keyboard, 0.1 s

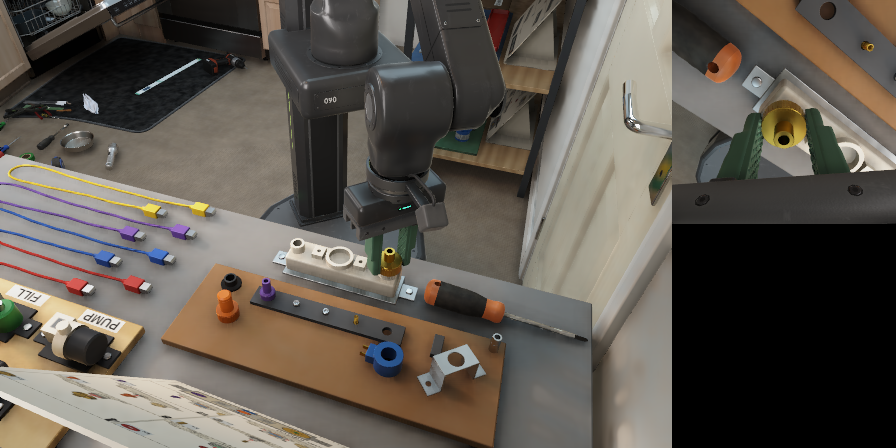R 67 470 450, 0 100 0, -92 0 -39, 32. Camera 527, 0 67 74, 100 0 0

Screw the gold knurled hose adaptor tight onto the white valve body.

> z15
